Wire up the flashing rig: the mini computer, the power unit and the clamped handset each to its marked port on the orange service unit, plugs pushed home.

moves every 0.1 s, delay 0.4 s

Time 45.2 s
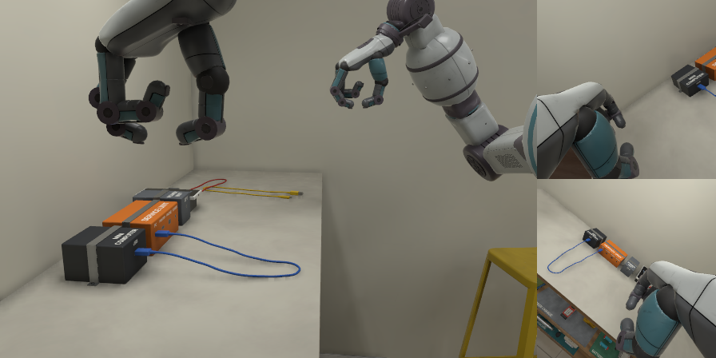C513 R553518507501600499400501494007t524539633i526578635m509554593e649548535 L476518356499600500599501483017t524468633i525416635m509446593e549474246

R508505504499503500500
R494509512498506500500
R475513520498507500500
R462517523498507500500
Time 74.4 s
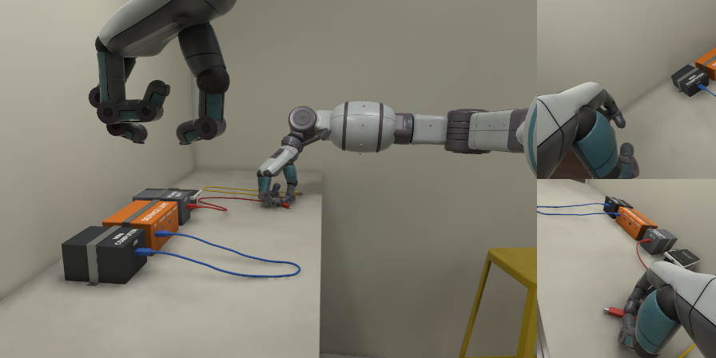C513 R509587541509598484414499449000t524546632i528566635m508554590e633535538 L476518357499600499599501483017t524468633i525416635m509446593e549474246

R500492499500501500500
R499484498500504500500m500500497
R498476496500508500500
R497473490500515500500m500501498
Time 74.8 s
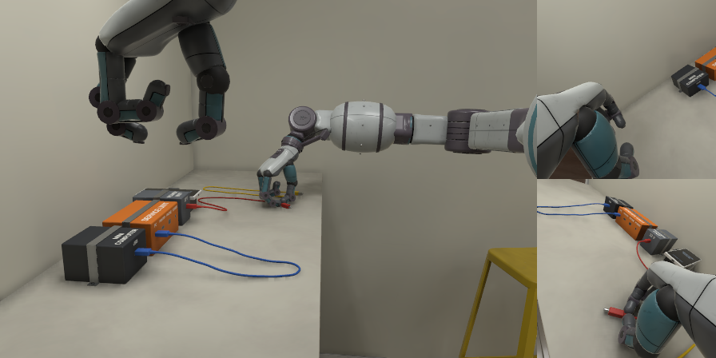C513 R509586541509598484414499449000t524546633i528566635m508554585e633535538 L476518357499600499599501483017t524468633i525416635m509446593e549474246

R495474482500524500500
R493480477500529500500e519506498
R492486474500531500500m500500501
R491490471500531500500m500500502
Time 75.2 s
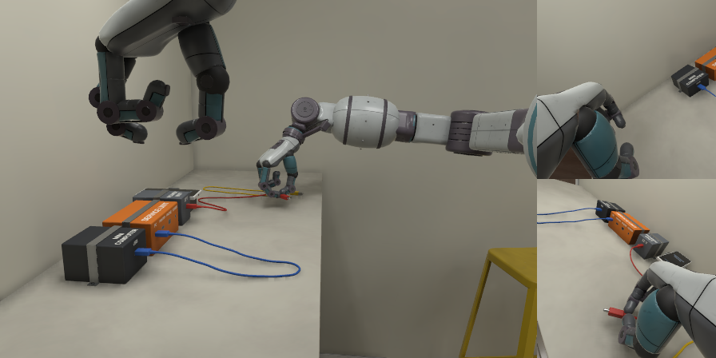C513 R508577538507598483408500461000t524546633i528566635m508555582e636537538 L476518357499600499599501483017t524468633i525416635m509446593e549474246

R490493470500531501500
R490496469501531501500m500499502
R490497468501530501500m500499502
R489497467500530500500
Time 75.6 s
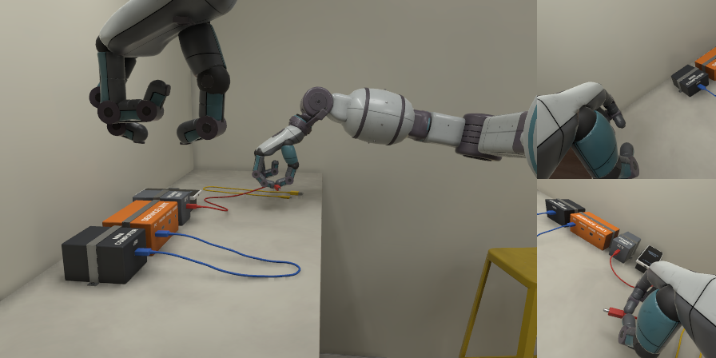C513 R505570527500598481400501506000t524546633i528566635m508555582e642538537 L476517357499600499599501483017t524468633i525416635m509446593e549474246

R488499467500531500500
R488501467500531500500
R488501467500531500500
R487502467501531499500
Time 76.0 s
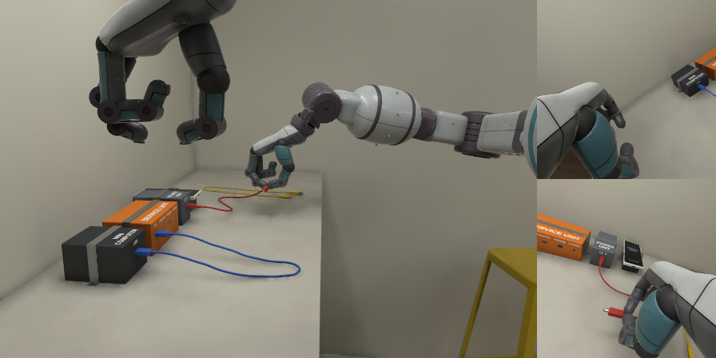C513 R501569516493598484411501545000t524546633i528566635m508554584e640537538 L476517357499600499599501483017t524468633i525416635m509446593e549474246

R486503468501531498500
R486504469500531498500
R485505471500531498500e431465482
R483507473501531498500
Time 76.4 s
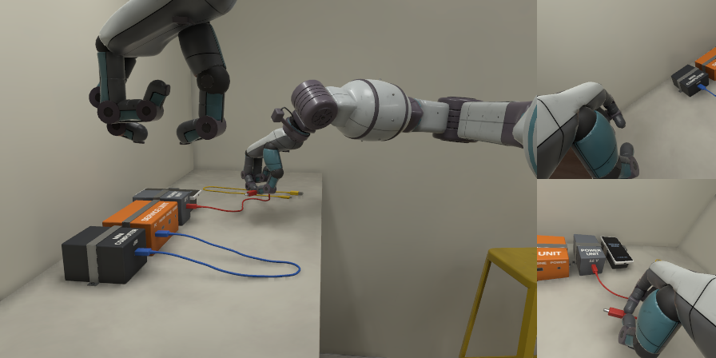C513 R495568502485598488441501581000t524546633i528566635m508554585e625527539 L476517357499600499599501483017t524468633i525416635m509446593e549474246

R481510474501531498500
R478512479501527498500
R476515487500521498500
R479515494500514499500
